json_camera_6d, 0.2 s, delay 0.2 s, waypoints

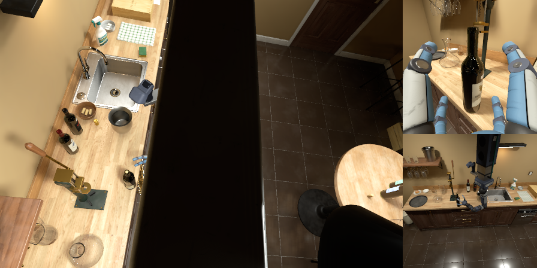R -386 228 1594, -78 51 -37, -53 -24 81, 150, tips 0 -86 147, 86 0 147, 0 86 147, -86 0 147. Base. Camera 1793, 18 -43 -89
{"arm": {"position": [-0.386, 0.228, 1.594], "rotation": [-0.320, -0.828, -0.460, -0.535, -0.243, 0.809], "gripper": 0.150, "thumb": [0.000, -0.086, 0.147], "index": [0.086, 0.000, 0.147], "middle": [0.000, 0.086, 0.147], "ring": [-0.086, 0.000, 0.147]}, "base": [0.000, 0.000, 0.000]}

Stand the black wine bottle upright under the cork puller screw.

{"arm": {"position": [-0.393, 0.223, 1.593], "rotation": [-0.296, -0.848, -0.440, -0.532, -0.237, 0.813], "gripper": 0.150, "thumb": [0.000, -0.086, 0.147], "index": [0.086, 0.000, 0.147], "middle": [0.000, 0.086, 0.147], "ring": [-0.086, 0.000, 0.147]}, "base": [0.001, 0.000, 0.000]}
